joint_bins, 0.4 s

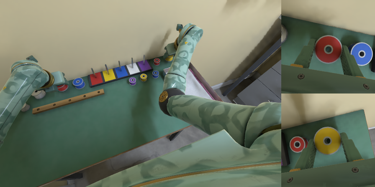R joints 50 -13 43 85 131 103 108, 615 -372 48, 50 0 -87, -1 -100 0, 48. L joints 49 29 -44 91 58 -95 67, 613 212 47, 50 0 -86, 0 -100 0, 49. Torso joints 302. Base. Head -20 57. Camera 146 -24 524, 51 -19 -84, -35 -94 0

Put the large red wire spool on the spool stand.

135 128 119 146 107 164 113 87 139 126 133 141 148 97 143 91 128 128 128 128 128 128
